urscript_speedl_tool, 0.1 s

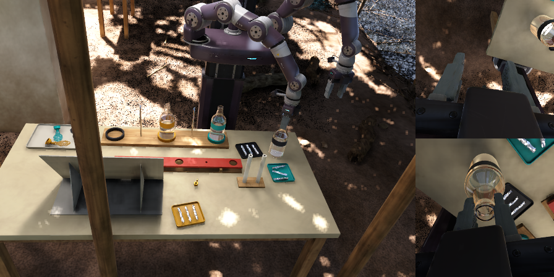R 449 888 1265, 0 100 0, -44 0 -90, 27. L 650 737 1317, 0 100 1, -98 0 -20, 55. Base. Camera 1071, 6 62 78, 100 -10 0

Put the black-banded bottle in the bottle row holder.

speedl(in_tool([0.000, 0.000, 0.000, 0.00, 0.00, 0.00]), a=5) # right
rq_move(209) # right
speedl(in_tool([0.000, 0.000, 0.000, 0.00, 0.00, 0.00]), a=5) # left
rq_move(106) # left
set_base([0.000, 0.000, 0.00])
